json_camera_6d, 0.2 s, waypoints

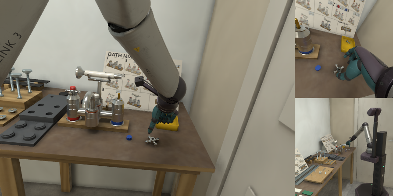R 26 101 662, -34 82 46, 40 -32 86, 41, tips 15 8 124, 15 86 125, 6 44 74, -10 41 66, -21 39 59. Base. Camera 407, 12 -92 -36
{"arm": {"position": [0.026, 0.101, 0.662], "rotation": [-0.852, -0.476, 0.219, 0.399, -0.319, 0.860], "gripper": 0.041, "thumb": [0.015, 0.008, 0.124], "index": [0.015, 0.086, 0.125], "middle": [0.006, 0.044, 0.074], "ring": [-0.010, 0.041, 0.066], "little": [-0.021, 0.039, 0.059]}, "base": [0.000, 0.000, 0.000]}

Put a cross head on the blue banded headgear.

{"arm": {"position": [0.034, 0.133, 0.666], "rotation": [-0.886, -0.447, 0.126, 0.303, -0.351, 0.886], "gripper": 0.042, "thumb": [0.015, 0.008, 0.124], "index": [0.015, 0.086, 0.125], "middle": [0.006, 0.044, 0.074], "ring": [-0.010, 0.041, 0.065], "little": [-0.021, 0.039, 0.059]}, "base": [0.000, -0.001, 0.000]}
